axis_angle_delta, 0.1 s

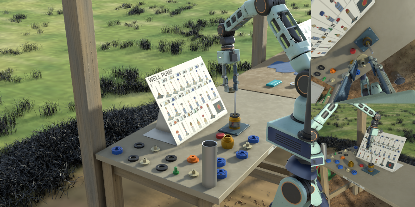R 531 -34 1042, -19 3 -98, -9 -100 -1, 42. Base. Camera -872 1195 1656, 81 -46 -35, -51 -86 -4

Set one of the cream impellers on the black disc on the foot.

position: 0.7 -2.7 1.3; rotation: 0.02 0.01 1.00 2.7; gripper: 3.2
base: 0.0 0.0 0.0
